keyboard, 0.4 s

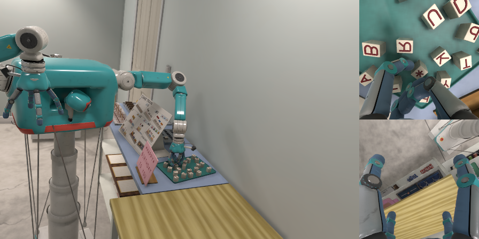R -388 317 763, 0 100 0, 81 0 58, 126, tips 0 -73 123, 72 0 123, 0 72 123, -72 0 123. L 91 725 1305, 6 99 -9, 54 -10 -84, 0, tips 0 -24 80, 20 0 123, 0 5 96, -20 0 123. Base. Camera 759, 5 34 94, 99 -15 0

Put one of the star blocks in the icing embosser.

L> f4 index -8 0 0 ring 9 0 1
